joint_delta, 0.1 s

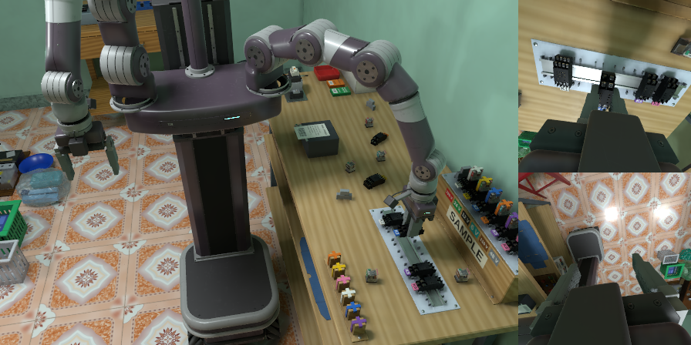R joints 20 -5 30 122 0 33 -20, 305 -278 324, 0 0 -100, 0 -100 0, 94. L joints 42 69 12 68 0 31 48, 415 513 80, 0 0 -100, 100 1 0, 22. Torso joints 848. Base. Camera 1158 10 985, -75 10 -65, 15 99 -3

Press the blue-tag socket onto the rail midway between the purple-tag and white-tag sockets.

R499501500499500500501500 L499532498474499495502478 B500500500
